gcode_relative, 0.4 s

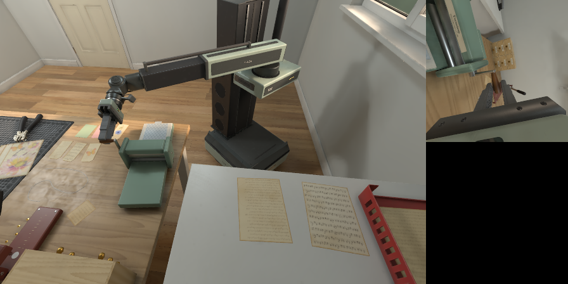R 60 -915 899, 75 -59 -30, 24 -17 95, 24. Camera 701 -901 1417, -54 42 -74, 62 79 -1

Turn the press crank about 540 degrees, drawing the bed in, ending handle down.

G91 G1 X-0.2 Y-1.2 Z-0.8 A0.0 B0.0 C0.0 S19.6
